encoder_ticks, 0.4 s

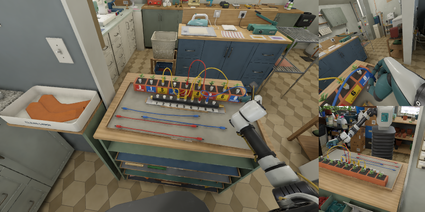R joints 4 44 89 -11 -52 131, 522 -589 140, 83 -6 -56, -5 -100 2, 1, tips 19 35 105, 19 57 107, 7 45 63, -10 43 56, -22 41 51. Torso joints 381. Base. Head -12 45. Camera 78 -23 644, 68 -14 -72, -21 -98 0
2095,2546,3062,1925,1456,3537,1,19,35,105,19,57,107,7,45,63,-10,43,56,-22,41,51,381,0,0,2048,1913,2560

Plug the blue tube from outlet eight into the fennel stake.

2314,2450,2749,1779,1654,3621,0,21,55,94,23,38,93,7,45,63,-10,44,55,-21,41,51,381,0,0,2048,1913,2560
